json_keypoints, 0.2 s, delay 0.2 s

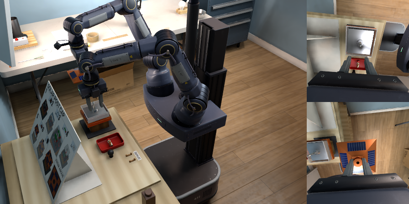R 480 -190 220, 0 0 -100, 0 -100 0, 26. L 500 57 168, 0 0 -100, -100 -1 0, 41. Base. Camera 731 1054 978, -36 -69 -62, -88 47 -1
{"right": {"points": [479.6, -189.6, 339.7, 479.7, -166.9, 219.7, 479.7, -212.5, 219.7]}, "left": {"points": [499.4, 56.4, 288.3, 469.5, 56.5, 168.2, 530.1, 57.3, 168.4]}, "base": [0.0, 0.0, 0.000]}

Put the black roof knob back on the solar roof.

{"right": {"points": [487.9, -96.3, 334.4, 488.0, -76.6, 214.4, 488.0, -116.2, 214.4]}, "left": {"points": [505.2, 153.9, 273.3, 475.3, 154.0, 153.2, 535.8, 154.8, 153.3]}}
